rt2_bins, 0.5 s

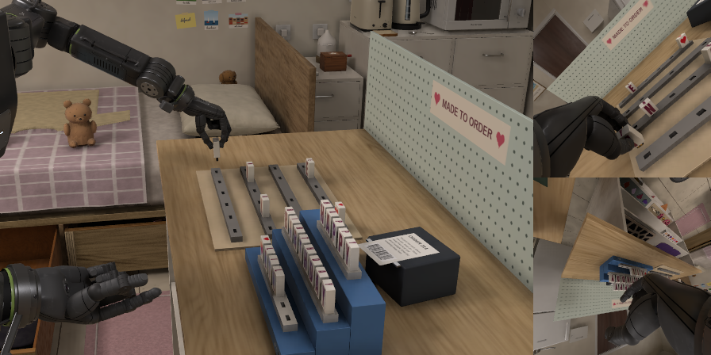R 453 -296 225, 94 22 25, 2 70 -71, 29, tips 12 11 104, 12 68 105, 5 37 62, -9 34 56, -18 33 50. L 386 546 94, 18 5 -98, -94 -28 -19, 10, tips 13 -26 104, 20 -48 106, 5 -49 105, -8 -34 51, -18 -33 46. Base. Camera 650 -930 627, -9 92 -38, 99 10 1

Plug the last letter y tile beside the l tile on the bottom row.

0 128 128 128 128 128 128 163 128 128 128 128 128 128 128 128 128 128 128 128 128 128 128 154 45 136 128 130 128 255 129 128 128 128 128 128 128 128 128 128 127 126 127 127 125 128 128 128
